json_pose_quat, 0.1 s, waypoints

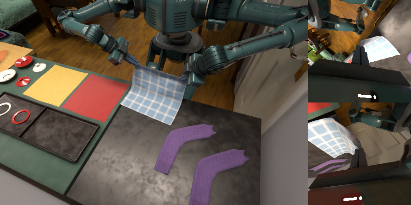R 298 -88 907, -28 62 -74, -95 -8 29, 2. L 320 149 905, -31 -45 -83, 87 22 -44, 2. Base. Camera 833 240 1414, -55 -26 -79, -36 93 -5
{"right": {"position": [0.298, -0.088, 0.907], "rotation": [0.124, -0.651, 0.667, 0.342], "gripper": 0.002}, "left": {"position": [0.320, 0.149, 0.905], "rotation": [0.005, 0.554, 0.781, -0.287], "gripper": 0.002}, "base": [0.000, 0.000, 0.000]}

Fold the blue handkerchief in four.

{"right": {"position": [0.272, -0.086, 0.880], "rotation": [0.089, -0.667, 0.647, 0.357], "gripper": 0.000}, "left": {"position": [0.293, 0.152, 0.878], "rotation": [-0.037, 0.544, 0.790, -0.280], "gripper": 0.000}, "base": [0.001, 0.000, 0.001]}
